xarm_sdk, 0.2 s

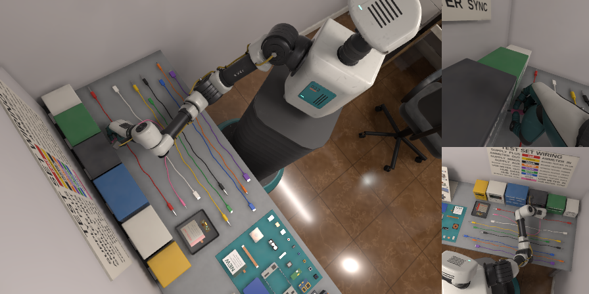R 471 -546 44, 39 -16 -91, -38 -92 0, 0, tips 15 37 106, 19 56 110, 7 45 62, -10 43 56, -22 41 51. Base. Camera 660 -189 1118, -35 1 -94, -48 86 18
arm.set_servo_cartesian([471.4, -545.6, 44.5, 180.0, -25.0, -22.5])
arm.set_gripper_position(0)
arm.move_thumb(15.1, 37.0, 106.0)
arm.move_index(18.9, 55.6, 109.9)
arm.move_middle(6.6, 45.2, 62.3)
arm.move_ring(-10.3, 43.4, 56.0)
arm.move_little(-21.9, 41.5, 51.0)
base.move(0.0, 0.0, 0.0)

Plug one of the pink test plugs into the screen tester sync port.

arm.set_servo_cartesian([474.0, -545.5, 46.6, 179.9, -25.1, -22.4])
arm.move_thumb(19.8, 55.1, 95.1)
arm.move_index(23.3, 36.3, 95.9)
arm.move_middle(6.6, 44.4, 62.9)
arm.move_ring(-10.4, 43.5, 55.9)
arm.move_little(-21.3, 40.7, 51.1)
base.move(0.0, 0.1, 0.0)
